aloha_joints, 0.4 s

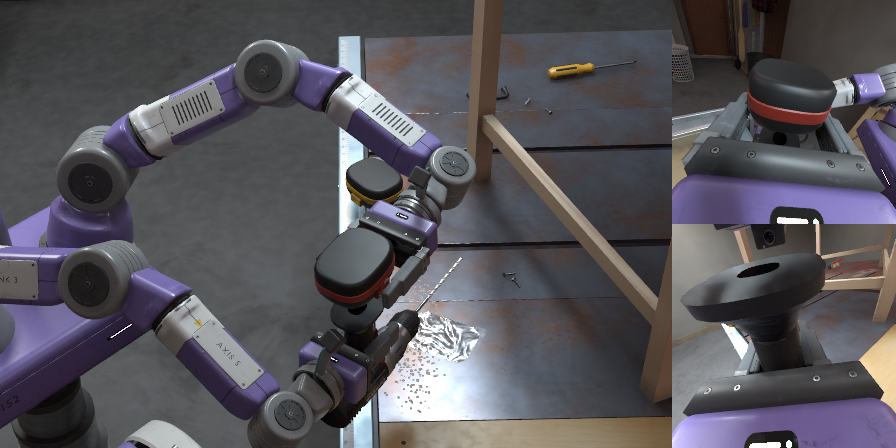R joints -39 88 -50 52 -56 -92 -118, 530 274 1042, -17 98 -6, 98 17 -1, 39. L joints 40 42 26 69 46 86 70, 543 228 1171, 17 -98 -11, -98 -17 1, 86. Torso joints 241. Camera 1287 -512 2155, -56 53 -64, 71 71 -3
[0.702, 0.729, 0.448, 1.201, 0.810, 1.508, 1.214, 0.92, -0.686, 1.531, -0.879, 0.915, -0.979, -1.602, -2.067, 0.42, 0.241]

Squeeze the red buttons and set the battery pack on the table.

[0.704, 0.717, 0.456, 1.208, 0.827, 1.511, 1.222, 0.81, -0.693, 1.524, -0.883, 0.927, -0.980, -1.606, -2.068, 0.31, 0.242]
